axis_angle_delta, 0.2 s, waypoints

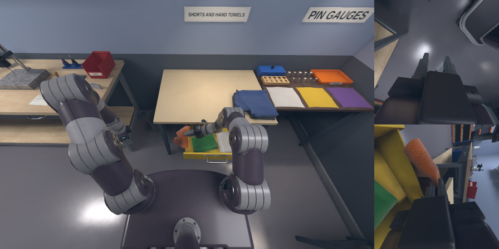R 449 9 819, 1 91 -42, -1 42 91, 9. L 366 364 898, 1 0 -100, -87 -50 -1, 40. Base. Head 0 56. Camera 14 1 1594, 56 0 -83, 0 -100 0

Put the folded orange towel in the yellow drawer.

right position: 0.0 -2.0 -0.8; rotation: -0.99 0.11 -0.03 0.5; gripper: 0.5
left position: 0.0 0.0 0.0
base: 0.0 0.0 0.0
